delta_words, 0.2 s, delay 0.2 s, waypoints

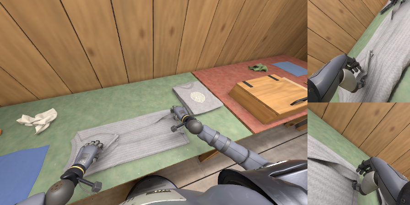R 139 593 418, -13 90 41, -27 -43 86, 33, tips 15 22 124, 21 71 125, 4 70 125, -13 68 122, -28 72 110. L -295 585 172, -12 92 38, -15 36 -92, 33, tips 15 -22 124, 21 -71 125, 4 -70 125, -13 -69 122, -28 -68 109. Base. Head -12 48. Camera 1426, 0 74 67, 100 0 0

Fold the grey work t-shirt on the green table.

R right 1 near 2 tipnear 6 tipright 2 close 1t500500500i500500500m499500500r500502500l500500500 L right 1 near 2 tipnear 6 tipright 2 close 2t500499500i500502501m500500500r500500500l501496500 B501500500
